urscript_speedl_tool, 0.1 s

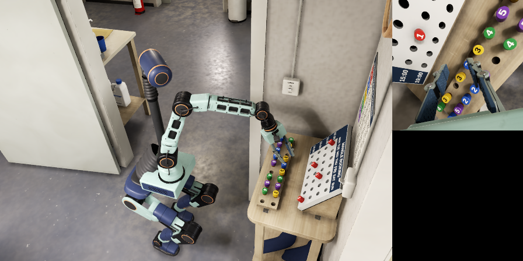R 311 1232 1098, 41 90 -17, -86 32 -41, 45. Base. Camera 2115, -7 68 73, 100 10 0

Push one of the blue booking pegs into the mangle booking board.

speedl(in_tool([-0.203, -0.113, -0.042, -0.36, -0.38, -0.03]), a=5)
rq_move(172)
set_base([0.000, 0.000, 0.00])
